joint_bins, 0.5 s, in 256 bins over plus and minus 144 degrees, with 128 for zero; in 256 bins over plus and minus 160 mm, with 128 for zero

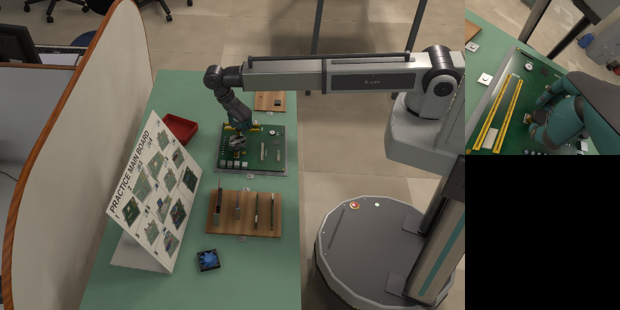R joints -18 83 241 7 -112 -166, 644 201 68, 12 1 -99, -99 -9 -12, 29, tips 15 26 122, 24 69 123, 6 69 123, -9 32 78, -18 32 70. Torso joints 688. Base. Camera 96 1384 1228, 31 -63 -71, -90 -44 0

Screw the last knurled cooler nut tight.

128 128 128 128 128 128 52 128 130 128 128 125 128 128 122 128 128 128 128 128 128 128 128 128 128 128
